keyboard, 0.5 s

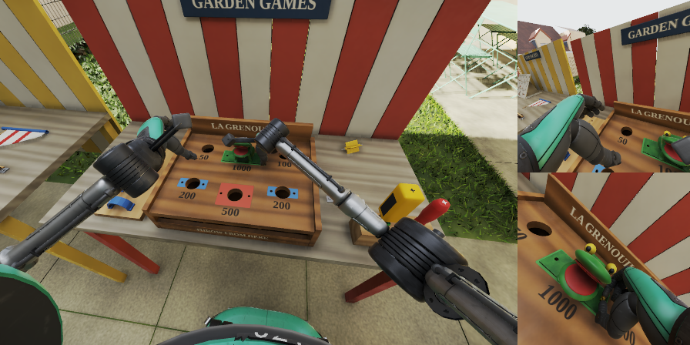R 8 473 466, 0 100 6, -3 -6 100, 1, tips 17 34 106, 19 56 108, 7 43 71, -10 41 62, -21 39 57. L -195 323 382, 24 78 57, 59 35 -73, 84, tips 15 3 124, 21 -96 125, 4 -96 125, -12 -97 122, -28 -97 106. Base. Head 8 45. Camera 1334, -1 76 65, 100 1 0

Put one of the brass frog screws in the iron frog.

R> z9 thumb 0 -8 1 index -1 8 0
